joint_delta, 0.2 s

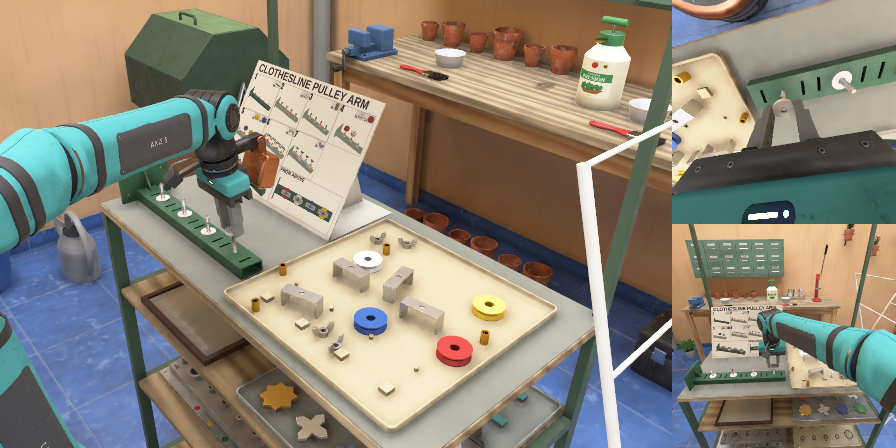R joints -33 -16 115 -4 75 30, 449 236 84, 12 1 -99, -7 100 0, 29. Camera -21 -685 667, 53 69 -49, 80 -61 2

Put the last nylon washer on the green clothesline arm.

R495503502491501506490
